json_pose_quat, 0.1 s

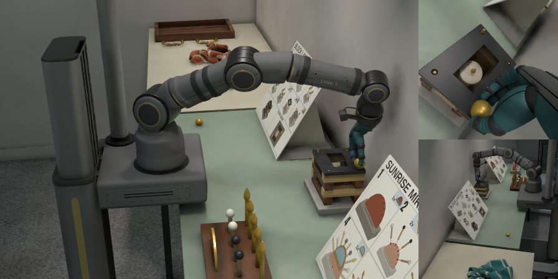R 569 -103 140, -1 -34 -94, 2 94 -34, 26, tips 13 19 105, 18 58 105, 3 58 105. Base. Camera 100 -1430 836, 6 91 -42, 100 -8 -3
{"arm": {"position": [0.569, -0.103, 0.140], "rotation": [0.003, -0.010, -0.985, 0.175], "gripper": 0.026, "thumb": [0.013, 0.019, 0.105], "index": [0.018, 0.058, 0.105], "middle": [0.003, 0.058, 0.105]}, "base": [0.000, 0.000, 0.000]}

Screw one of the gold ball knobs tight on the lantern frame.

{"arm": {"rotation": [0.001, -0.011, -0.985, 0.175], "gripper": 0.008, "thumb": [0.014, 0.035, 0.100], "index": [0.018, 0.050, 0.103], "middle": [0.004, 0.055, 0.104]}}
